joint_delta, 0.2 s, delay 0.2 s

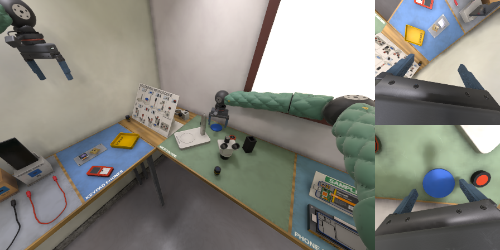R joints 91 39 -103 88 -89 78 -114, 873 -207 35, 0 0 -100, 30 95 0, 104. L joints 141 69 -125 95 108 -101 23, 703 579 415, 0 0 -100, 0 100 0, 110. Torso joints 647. Base. Head 0 37. Camera 150 4 579, 79 1 -61, 1 -100 0

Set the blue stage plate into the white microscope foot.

R495499500497498495496500 B500500500 E501500
